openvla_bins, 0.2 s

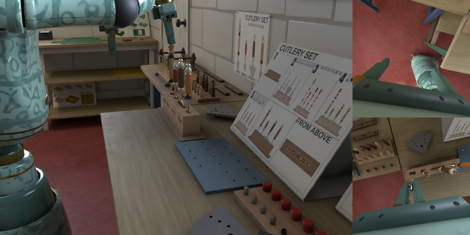R -17 -260 1191, 18 91 36, 24 31 -92, 12. L -258 -268 1422, 1 94 33, 24 32 -92, 110. Base. Camera 402, -1 -94 -33

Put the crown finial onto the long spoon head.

130 128 128 123 120 151 0 128 128 128 128 128 128 255 128 128 128
